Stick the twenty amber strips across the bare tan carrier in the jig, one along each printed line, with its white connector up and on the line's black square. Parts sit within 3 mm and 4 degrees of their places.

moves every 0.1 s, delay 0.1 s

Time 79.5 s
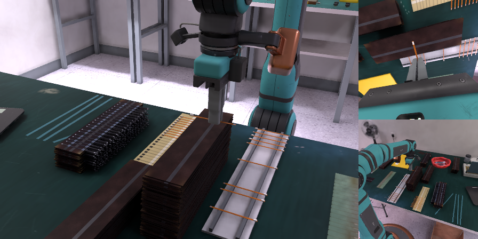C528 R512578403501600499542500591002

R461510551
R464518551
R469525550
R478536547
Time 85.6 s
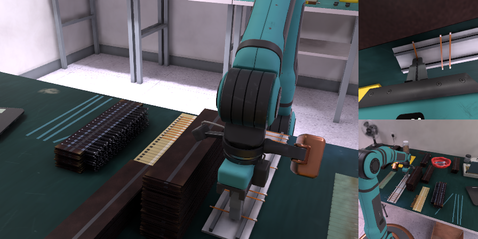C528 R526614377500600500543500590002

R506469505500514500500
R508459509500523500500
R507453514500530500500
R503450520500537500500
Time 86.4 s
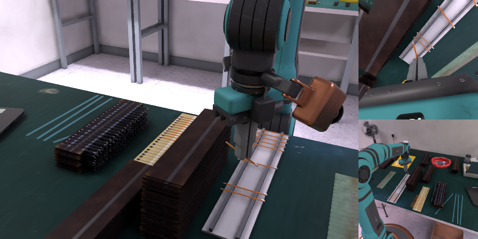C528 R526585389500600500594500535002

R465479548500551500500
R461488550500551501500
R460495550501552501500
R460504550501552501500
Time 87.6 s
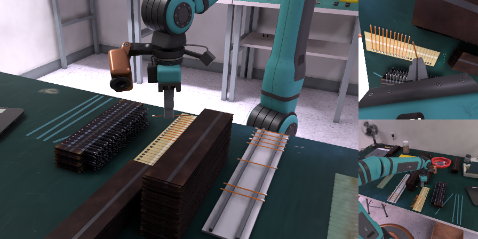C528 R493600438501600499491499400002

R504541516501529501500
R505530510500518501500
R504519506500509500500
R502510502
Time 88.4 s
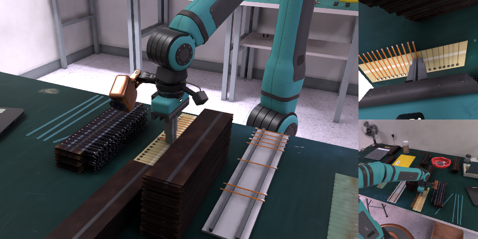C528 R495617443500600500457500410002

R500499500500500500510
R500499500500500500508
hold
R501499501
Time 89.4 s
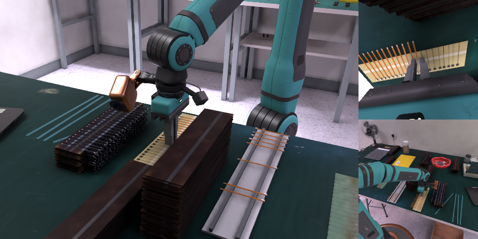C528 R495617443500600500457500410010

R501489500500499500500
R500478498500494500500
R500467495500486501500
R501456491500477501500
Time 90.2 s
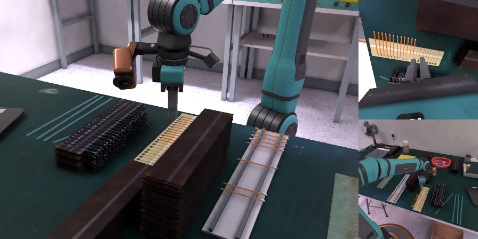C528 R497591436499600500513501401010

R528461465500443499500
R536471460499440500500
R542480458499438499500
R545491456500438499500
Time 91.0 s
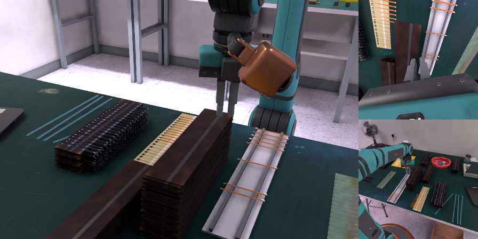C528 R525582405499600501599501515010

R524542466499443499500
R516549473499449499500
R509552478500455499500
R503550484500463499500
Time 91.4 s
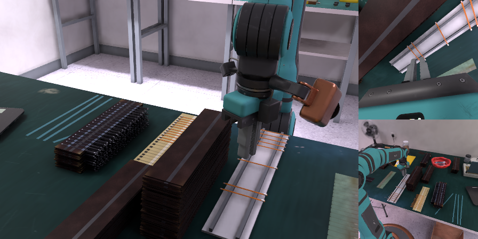C528 R532599394499600500566500575010

R500545488500471499500
R499532494499482499500
R499520497499491500500
R500511499
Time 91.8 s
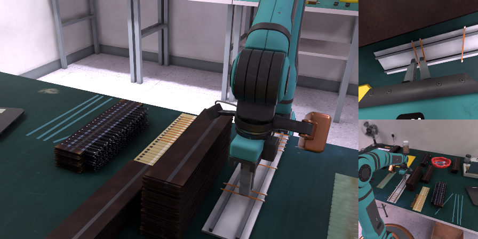C528 R532613390500600500543500590010

R500506500
hold
hold
hold
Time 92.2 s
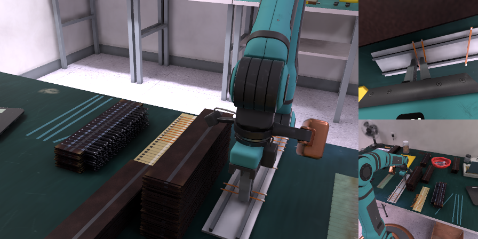C528 R532615390500600500542500591010

R500499501500500500490
hold
hold
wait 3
R501495501
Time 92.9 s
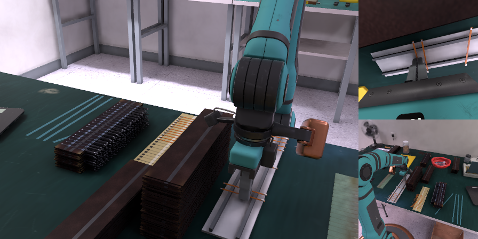C528 R532615390500600500542500591002

R501489501500502500500
R503477502500510500500
R506467504500520500500
R507456509500532500500
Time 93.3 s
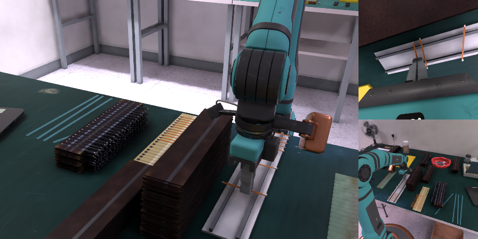C528 R533608391500600500553500585002

R505451513500542500500
R497448519500550500500
R488451525500555500500
R475458532500556500500
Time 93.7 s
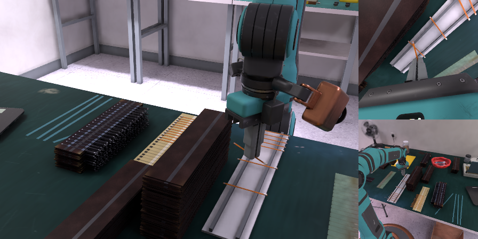C528 R532590397500600500592500539002

R465466537500555500500
R456477539500554500500
R452486540501553501500
R450496540501553501500
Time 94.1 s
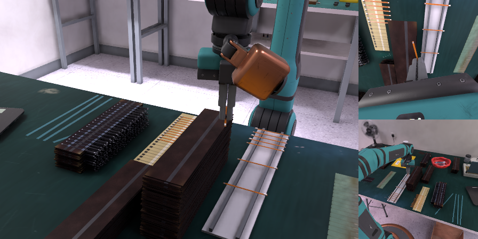C528 R517580411501600499595499468002

R450504541501552501500
R452514541501552501500
R455523540501552502500
R464534537501552502500
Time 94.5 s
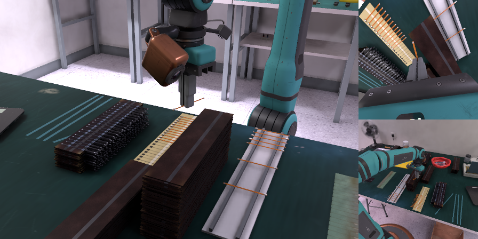C528 R499584426501600499553499415002

R473543534501552501500
R485550529501550501500
R493552524501548501500
R501550518501541501500
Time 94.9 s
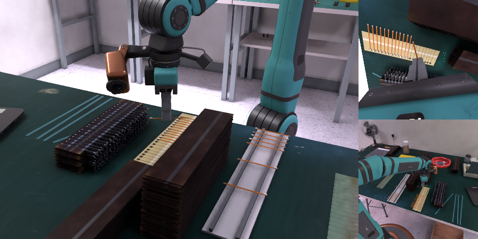C528 R492601437501600499489500401002

R505545514501533501500
R506533509501521501500
R505521505500511500500
R503511502
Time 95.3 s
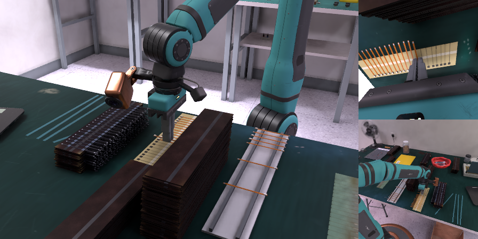C528 R493615441500600500458500409002

R501506501
R501502500
hold
hold
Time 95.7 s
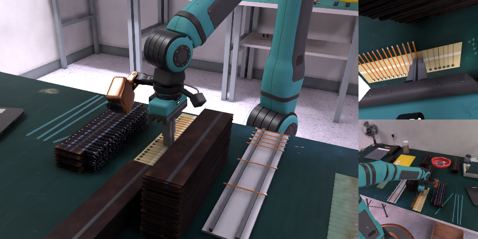C528 R494617441500600500457500410002

hold
R500499501500500500510
R500499501500500500508
hold
hold
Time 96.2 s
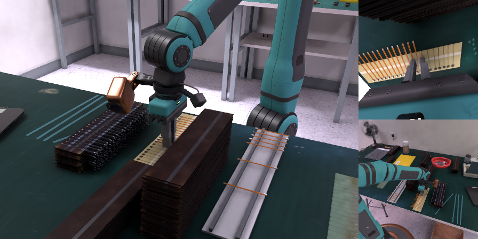C528 R493617441500600500457500410010

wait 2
R501495500
R501489500500499501500
R501478499500494501500
R501467497500487500500
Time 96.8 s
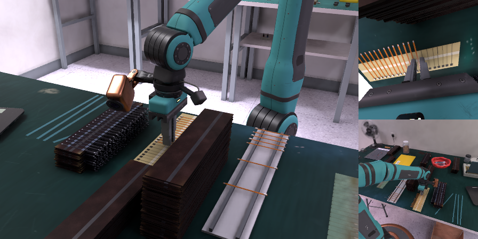C528 R494613440500600500459500409010

R503457493500477500500
R505450489500468500500
R510448484500459500500
R515449480500452500500
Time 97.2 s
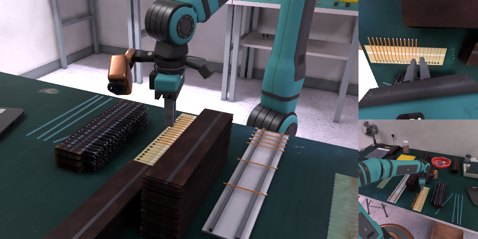C528 R495596436500600500497500400010

R523454474500446499500
R530460470500443499500
R538471465500440499500
R543480462499439499500
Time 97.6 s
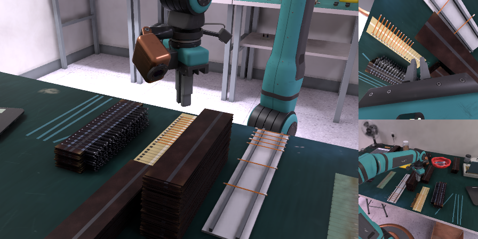C528 R505581425499600501565501424010

R547491460499438499500
R548500460500438499500
R547512461500438499500
R543521463500438499500
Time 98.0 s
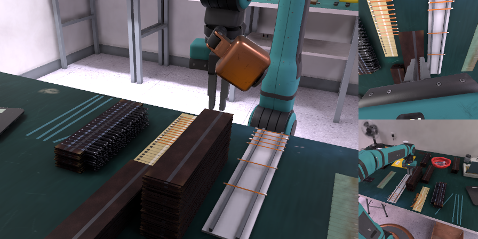C528 R523580410499600501600501495010

R534533467499440499500
R526542471499443499500
R517550477500449498500
R511552482500454499500
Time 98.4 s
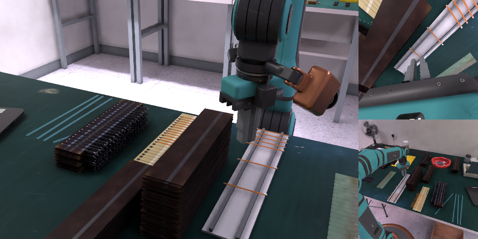C528 R533595399499600500576500564010

R505550487500463499500
R502543491499471499500
R500532495500482499500
R499520498500491500500
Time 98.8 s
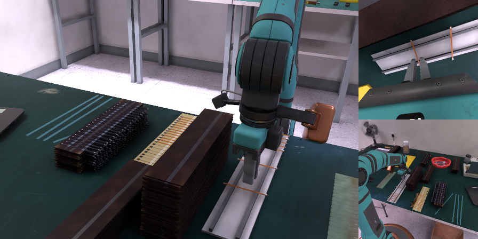C528 R534612395500600500544500590010

R499511500
R500505501
R500502501
hold
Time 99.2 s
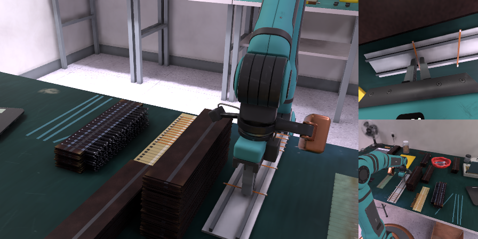C528 R534615394500600500542500591010

hold
hold
R500499501500500500490
hold
hold
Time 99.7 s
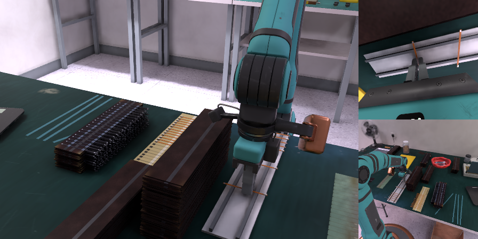C528 R534615394500600500542500591002

hold
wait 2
R501495500
R501489501499501500500
R503477501499508500500
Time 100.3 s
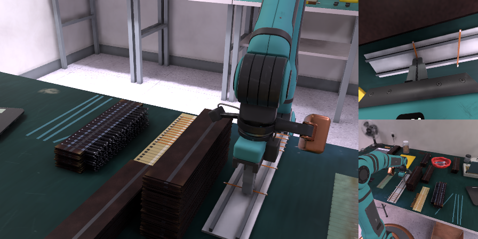C528 R534614394500600500543500590002

R505467502500517500500
R506457504500528500500
R504451508500536500500
R497448514500544500500
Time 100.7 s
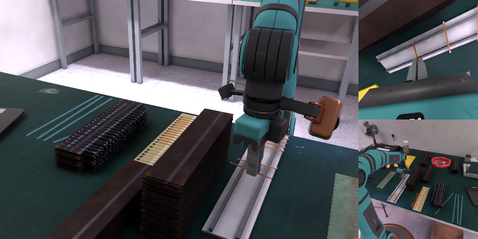C528 R536599396500600500569500572002

R488450520500548500500
R474457526500551500500
R463464531500552500500
R455476536500553500500
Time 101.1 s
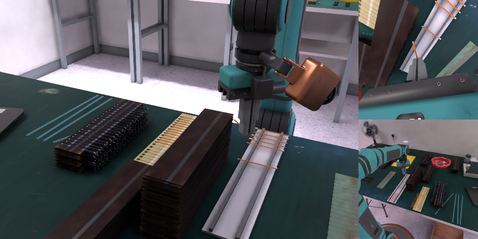C528 R528583404501600500599499515002

R450485537501553501500
R448495538501554501500
R448504538501554501500
R450515538501555501500
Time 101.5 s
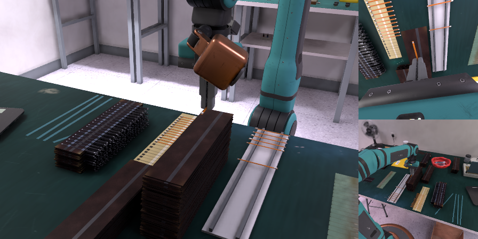C528 R509580418501600499585498447002

R453523537501556502500
R461535534501557502500
R470544530501556501500
R482550525501555501500
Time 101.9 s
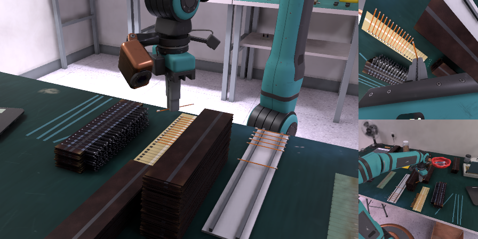C528 R494591431501600499527499404002

R490553520501552501500
R498551515501545501500
R502546511501536501500
R504533506500523501500
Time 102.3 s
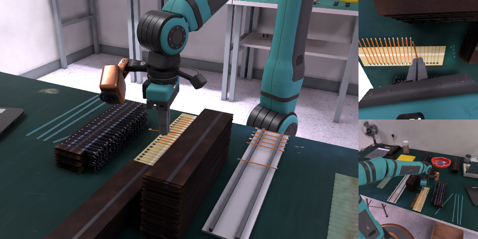C528 R491608437501600500472500404002

R504521503500512501500
R503511502
R502506501
hold
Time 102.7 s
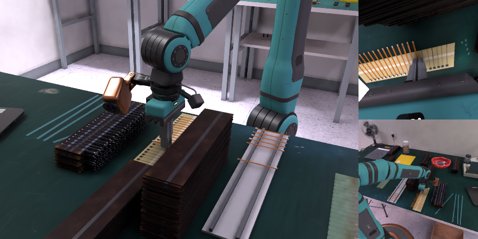C528 R492617438500600500457500410002

hold
hold
R500499500500500500510
R500499500500500500508
hold
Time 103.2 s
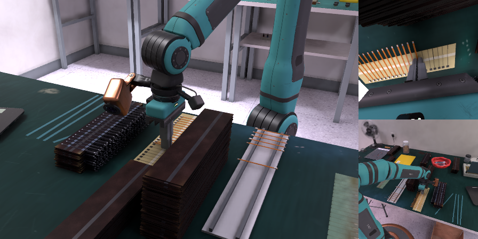C528 R492617438500600500457500410010

R501499501
hold
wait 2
R501495500
R501490501500499500500
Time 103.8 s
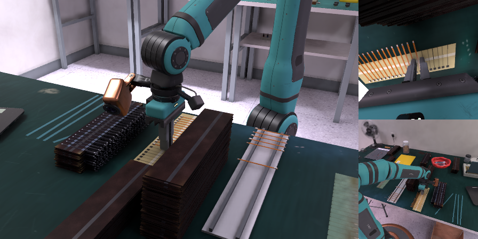C528 R492617438500600500457500410010

R504484504500494500500
R509480509500487500500
R516476513500477500500
R522475517500469500500
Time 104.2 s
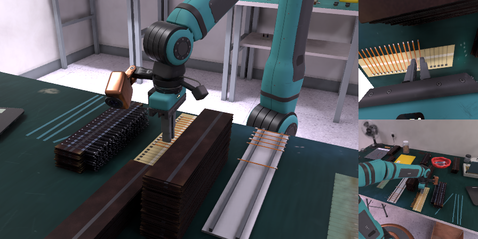C528 R495610440500600500471500404010

R528476518500460500500
R533479518500453500500
R539482515500447500500
R543485510500443500500
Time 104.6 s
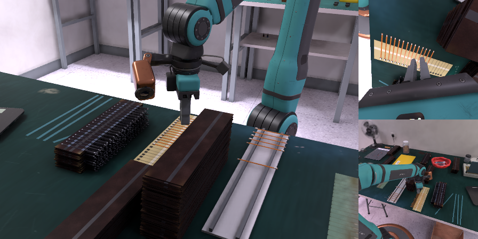C528 R507602446499600500529501404010

R546489503500440499500
R548493496500439499500
R548496489500438499500
R547498483500438499500
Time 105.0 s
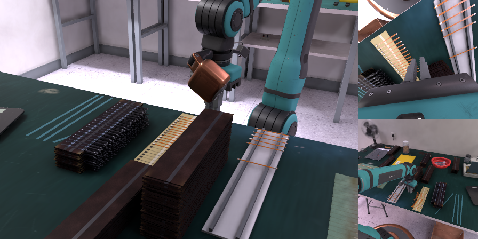C528 R524599446499600500589501454010

R544502477500438499500
R540506472500438498500
R533509466500439498500
R526512462500442498500
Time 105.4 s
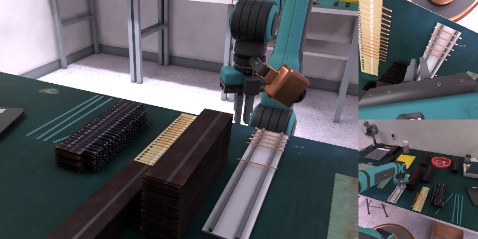C528 R539601436499600500594501533010

R519516461500447499500
R513519463500453499500
R506522467500462499500
R502522472499471499500
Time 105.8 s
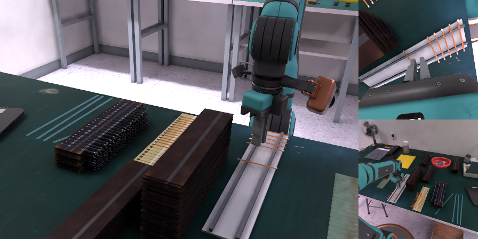C528 R545608422499600501556500583010

R499519482499483499500
R499514491499492499500
R499509497
R500505499
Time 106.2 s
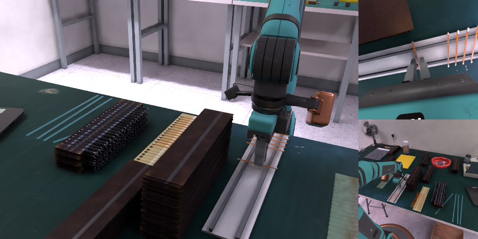C528 R544614417500600500542500591010

R500502500500500500500
hold
hold
hold
R501499501500500500490
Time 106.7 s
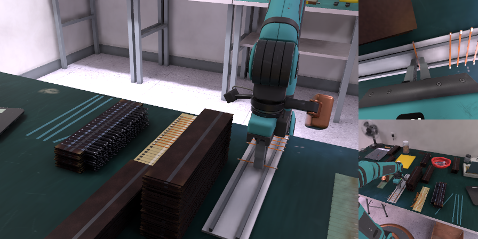C528 R544615417500600500542500591010

hold
hold
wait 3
R500496500
R500490501500501500500
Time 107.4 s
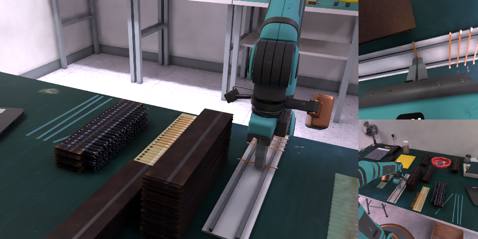C528 R544615417500600500542500591002

R502479502500506500500
R503469503500513500500
R503459505500522500500
R500454508500530500500
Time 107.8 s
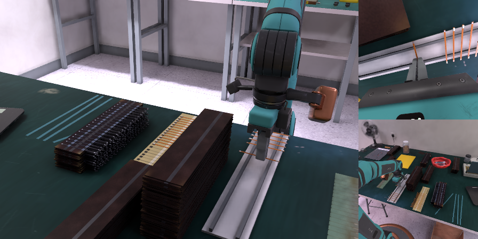C528 R545607417500600500552500586002

R494451512500538500500
R486452515500544500500
R476456519500550501500
R466462521500554501500
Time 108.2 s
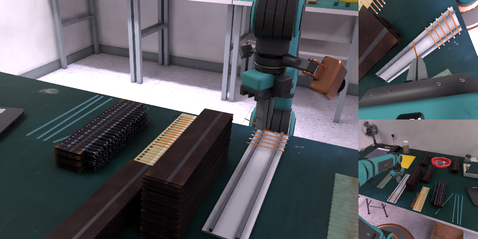C528 R542589421501600500587499549002

R457472524500557501500
R450481525501559500500
R446491526501561501500
R443501525501562501500
